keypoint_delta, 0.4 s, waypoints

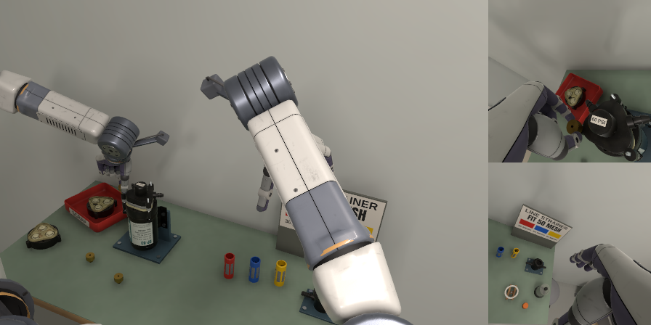R 91 401 591, 0 100 0, 67 0 74, 96, tips 15 -12 123, 21 106 124, 4 106 125, -13 107 122, -28 104 102. L -274 667 961, -1 100 0, 41 0 -91, 7, tips 15 -31 124, 16 -62 125, 7 -44 65, -9 -40 58, -21 -41 53. Camera 875, 3 52 86, 100 -6 0

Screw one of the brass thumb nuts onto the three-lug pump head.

R500500501500500499500501499 L500501499480500507522500493t500491498i501510497m500499498r499499498l500499499
